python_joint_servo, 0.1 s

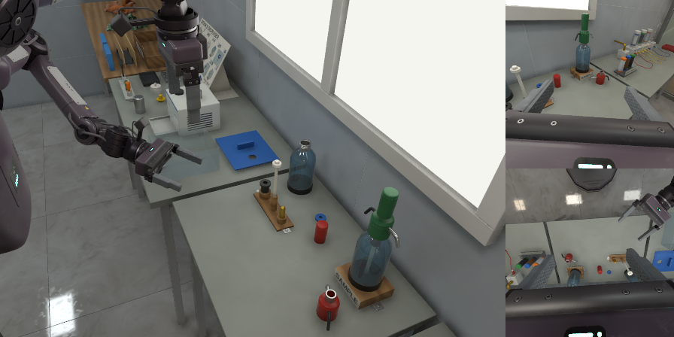R joints 156 9 -125 89 -77 65 156, 440 -56 580, 0 0 -100, 0 100 0, 110. L joints 69 72 -119 124 29 -4 -120, 476 111 284, 70 -68 -21, -69 -72 1, 110. Torso joints 860. Base. Camera 274 -694 927, 34 71 -61, 91 -42 2
right.servo_j([2.727, 0.157, -2.180, 1.551, -1.347, 1.132, 2.718])
right.gripper.move(0.110)
left.servo_j([1.211, 1.261, -2.081, 2.158, 0.511, -0.071, -2.093])
left.gripper.move(0.110)
torso.move(0.860)
base.move(0.000, 0.000, 0.000)

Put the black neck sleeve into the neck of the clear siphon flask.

right.servo_j([2.726, 0.155, -2.180, 1.549, -1.348, 1.133, 2.719])
left.servo_j([1.211, 1.262, -2.081, 2.157, 0.511, -0.068, -2.092])
base.move(0.044, -0.007, 0.075)
